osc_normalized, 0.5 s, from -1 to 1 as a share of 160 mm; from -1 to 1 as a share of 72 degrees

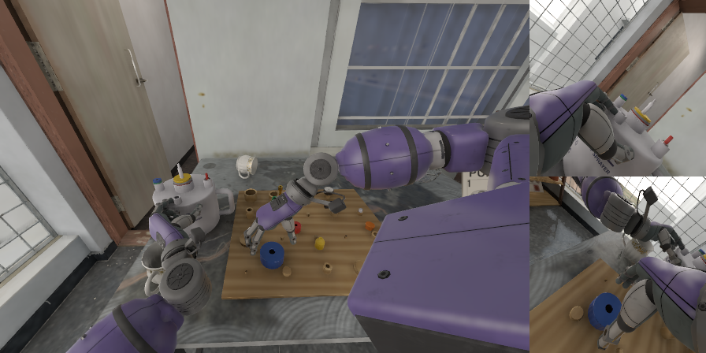R 370 -307 66, 0 0 -100, 59 81 0, 90, tips 14 -6 125, 24 100 126, 7 99 125, -10 40 66. L 594 -201 133, 61 -79 -13, -79 -58 -19, 41, tips 15 -8 125, 15 -86 125, 6 -44 75, -10 -40 66. Base. Head -48 31. Camera 182 -67 443, 58 -64 -51, -74 -67 0

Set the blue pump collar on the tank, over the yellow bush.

[0.013, 0.014, -0.169, 0.000, 0.000, 0.000, -0.60, 0.004, 0.033, 0.001, 0.000, -0.037, 0.001, 0.000, -0.057, 0.000, 0.000, 0.000, 0.000, 0.000, 0.000, 0.000, 0.000, 0.000, 0.000, 0.16, 0.000, 0.000, 0.000, 0.000, 0.000, 0.000, 0.000, 0.000, 0.000, 0.000, 0.000, 0.000, 0.000, 0.000, 0.000, 0.000, 0.000]
